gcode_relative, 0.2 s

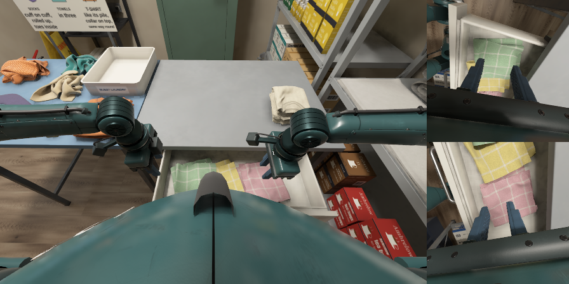R 348 -153 891, 10 14 -98, 99 3 11, 30. L 362 167 900, 7 -10 -99, 100 5 7, 46. Base. Head 0 53. Camera 104 0 1345, 61 0 -79, 0 -100 0

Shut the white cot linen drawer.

T2 G91 G1 X7.6 Y22.5 Z14.0 A-1.0 B-0.5 C-1.2 S45.8
